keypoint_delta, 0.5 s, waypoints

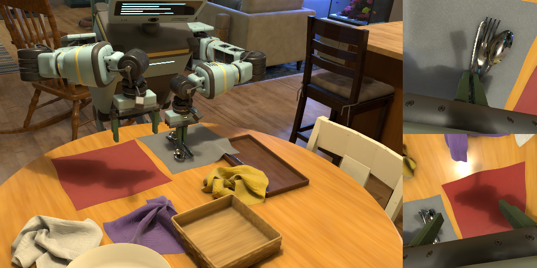R -164 545 1023, 0 100 0, -86 0 -51, 110. L -38 690 1245, 0 100 -1, -88 0 -47, 6. Base. Camera 717, 2 47 88, 100 -5 0

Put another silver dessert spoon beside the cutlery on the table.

R500500500 L501502500503500503493500497 B500500500
